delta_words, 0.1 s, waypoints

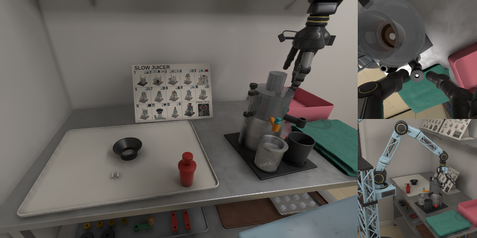R 450 205 663, 0 100 0, 38 0 92, 34, tips 0 -29 176, 30 123 159, 0 28 178, -30 123 158. Camera 500, 1 51 86, 100 -1 0

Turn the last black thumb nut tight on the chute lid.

R right 0 ccw 14 open 1t500499500i500502497m500500500r500502498
